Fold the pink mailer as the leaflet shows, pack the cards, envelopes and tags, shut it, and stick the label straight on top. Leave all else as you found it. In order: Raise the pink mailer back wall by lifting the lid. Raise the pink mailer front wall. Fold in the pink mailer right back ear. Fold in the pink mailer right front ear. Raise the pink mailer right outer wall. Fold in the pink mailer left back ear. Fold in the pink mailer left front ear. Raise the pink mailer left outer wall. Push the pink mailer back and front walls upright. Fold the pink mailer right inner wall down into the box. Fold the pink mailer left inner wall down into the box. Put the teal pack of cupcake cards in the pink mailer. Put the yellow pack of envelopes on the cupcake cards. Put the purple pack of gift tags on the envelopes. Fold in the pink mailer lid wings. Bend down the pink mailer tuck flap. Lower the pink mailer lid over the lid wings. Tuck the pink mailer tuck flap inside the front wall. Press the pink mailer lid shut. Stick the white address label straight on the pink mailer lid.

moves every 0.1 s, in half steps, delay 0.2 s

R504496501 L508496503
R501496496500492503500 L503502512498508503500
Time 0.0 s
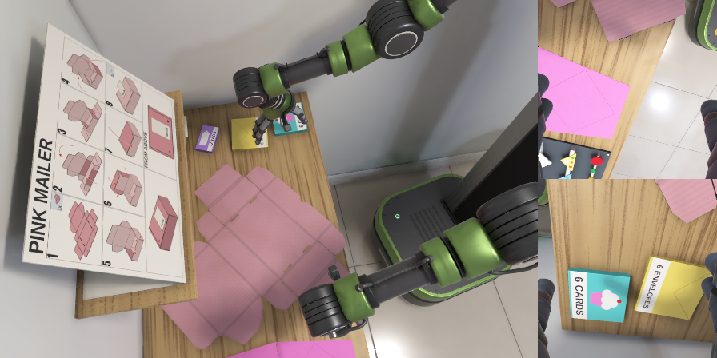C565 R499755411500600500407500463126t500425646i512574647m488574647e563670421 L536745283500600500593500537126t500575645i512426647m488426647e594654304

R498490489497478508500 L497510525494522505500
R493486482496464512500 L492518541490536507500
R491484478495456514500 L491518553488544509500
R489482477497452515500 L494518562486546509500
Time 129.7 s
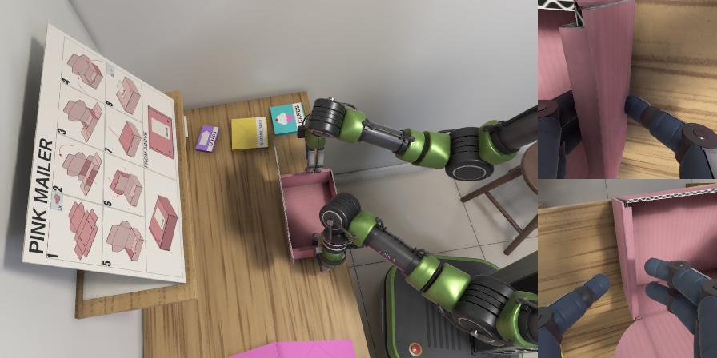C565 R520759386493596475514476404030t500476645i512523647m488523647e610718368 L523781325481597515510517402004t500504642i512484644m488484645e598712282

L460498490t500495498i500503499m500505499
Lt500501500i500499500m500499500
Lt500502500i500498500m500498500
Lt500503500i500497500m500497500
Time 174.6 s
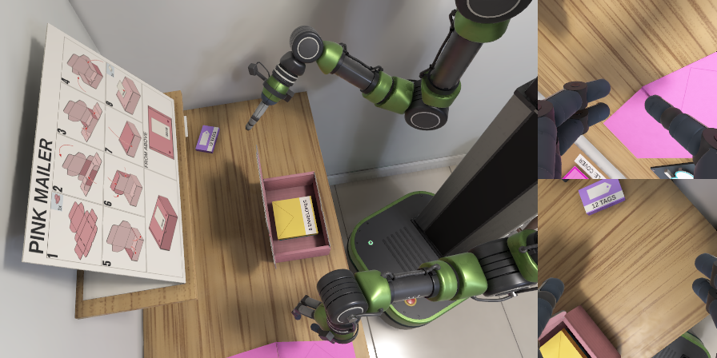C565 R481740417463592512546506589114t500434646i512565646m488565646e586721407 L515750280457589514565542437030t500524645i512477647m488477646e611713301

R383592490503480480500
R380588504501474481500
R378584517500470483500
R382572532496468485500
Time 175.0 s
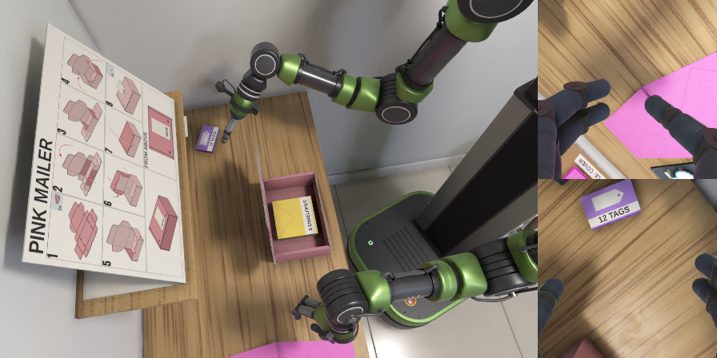C565 R463754415473596512541500591114t500434646i512565646m488565646e566717410 L515750280457589514565542437030t500524645i512477647m488477646e611713301

R386560543492466487500
R414540539492472491500
hold
hold
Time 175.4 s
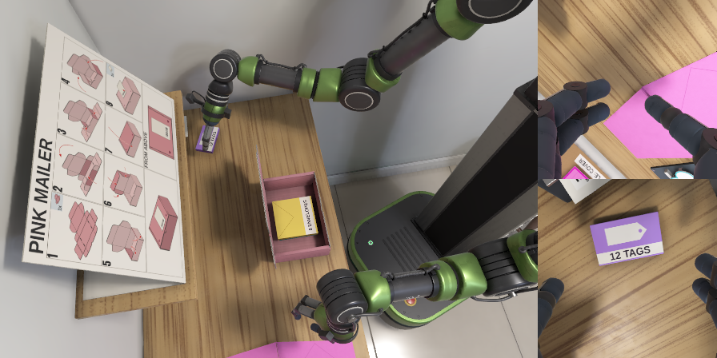C565 R444766420480598507525499597114t500434646i512565646m488565646e542705417 L515750280457589514565542437030t500524645i512477647m488477646e611713301

R498500503
hold
hold
hold
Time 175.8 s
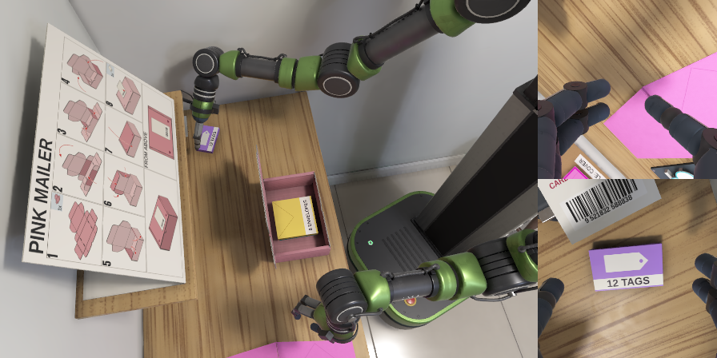C565 R440768422481598503519500598114t500434646i512565646m488565646e538701418 L515750280456589514565542437030t500524645i512477647m488477646e611713301

R503520500
R504540498
R506556499
R504558498500498500500
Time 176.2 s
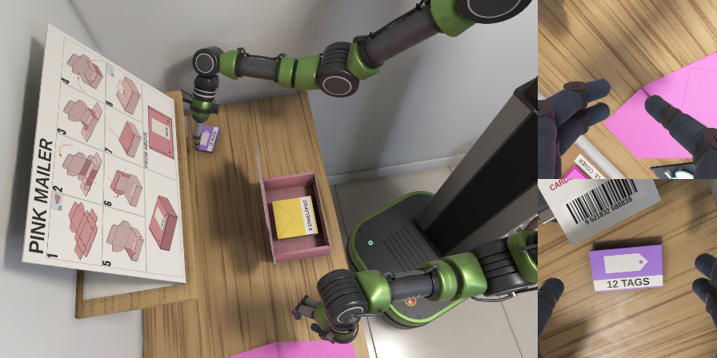C565 R440769422481598503519500598114t500434646i512565646m488565646e537701418 L515750280457589514565542437030t500524645i512477647m488477646e611713301

R504552498
R503542500
R503536500
R503530500
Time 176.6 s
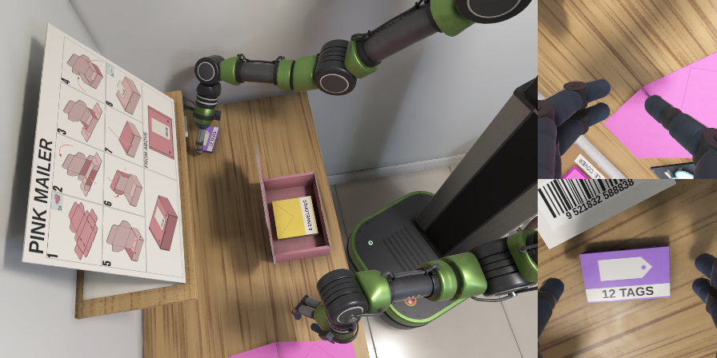C565 R440778422481598503519500598114t500434646i512565646m488565646e535699419 L515750280457589514565542437030t500524645i512477647m488477646e611713301

R503520500
R503510500
hold
Rt500504500i500495500m500495500
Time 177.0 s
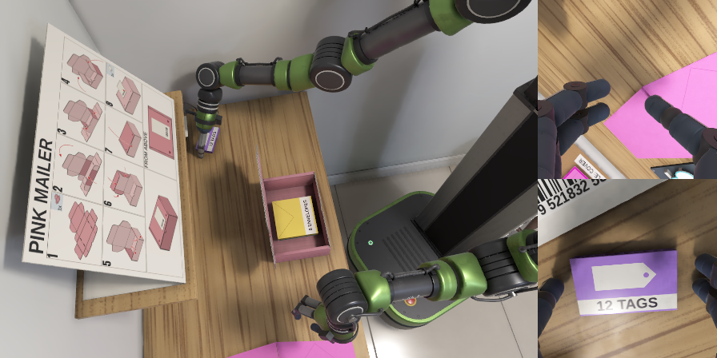C565 R440783422481598503519500598114t500434646i512565646m488565646e533697419 L515750280457589514565542437030t500524645i512477647m488477646e611713301

Rt500505500m500494500
Rt500505500i500495500m500493501
Rt500505500i500495500m500492501
Rt500505500i500494500m500492501
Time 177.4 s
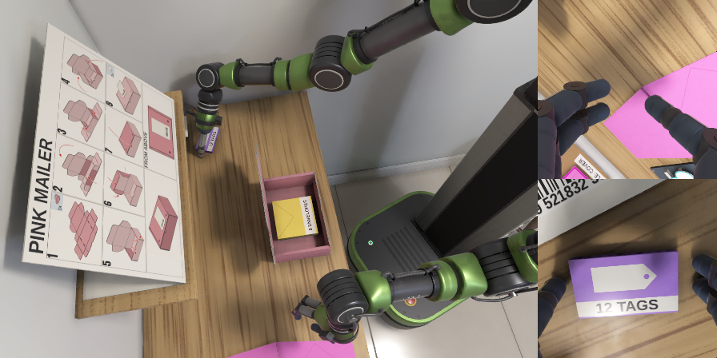C565 R440783422481598504519500598108t500438646i512561646m488564645e532697419 L515750280457589514565542437030t500524645i512477647m488477646e611713301

Rt500505500i500494500m500492501
Rt500505500i500494500m500492501
Rt500505500i500494500m500492501
Rt500505500i500494500m500492501
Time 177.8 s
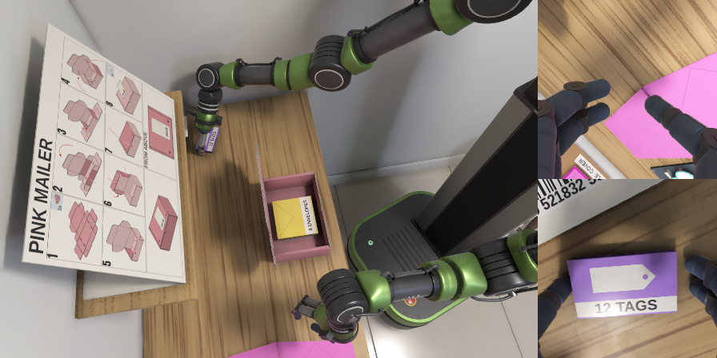C565 R440783422481598504519500598098t500443646i512555646m488562645e532697419 L515750280457589514565542437030t500524645i512477647m488477646e611713301

Rt500505500i500494500m500492501
Rt500499500i500499500m500492501
Rt500499500m500492501
Rm500492501
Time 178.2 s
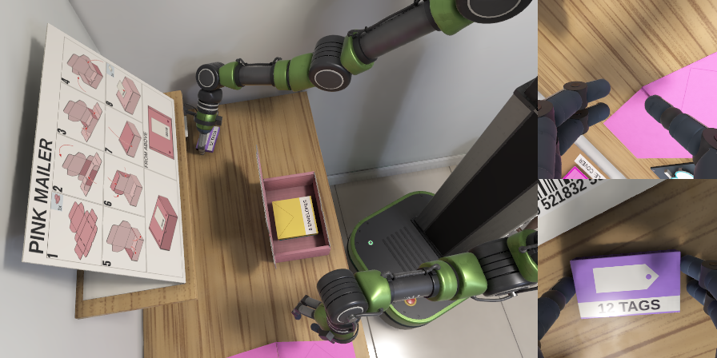C565 R440783422482598504519500598091t500447645i512551646m488559645e532697419 L515750280457589514565542437030t500524645i512477647m488477646e611713301

Rm500492501
Rm500492501
Rm500492501
Rt500504500i500496500m500495501
Rt500508501i500494501m500493502
Rt500511501i500491501m500491502
Rm500490502
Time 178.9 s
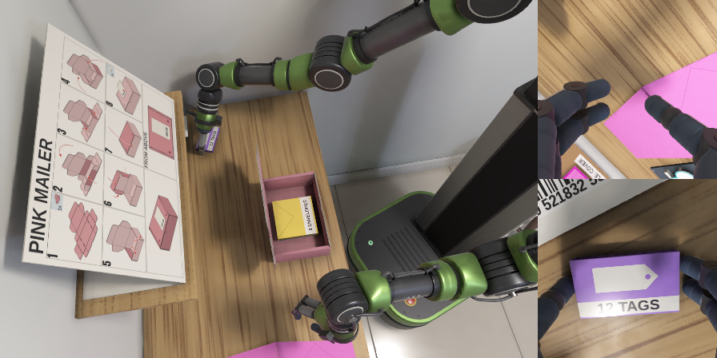C565 R440783422482598504519499598090t500447645i512551646m488556645e532697419 L515750280456589514565542437030t500524645i512477647m488477646e611713301

Rt500508500i500488500m500489501
R505496496
R505488496t500506500i500487500m500491501
R505474496t500507500m500493501
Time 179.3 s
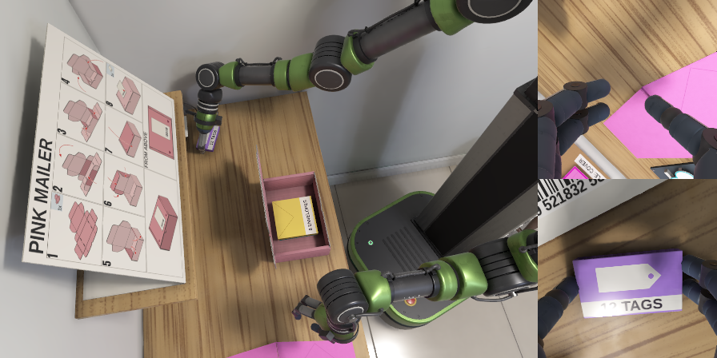C565 R440783422482598504519499598086t500450646i512552647m488554646e532697419 L515750280456589514565542437030t500524645i512477647m488477646e611713301

R504458498m500496500
R504444501
R504436501
R504432501
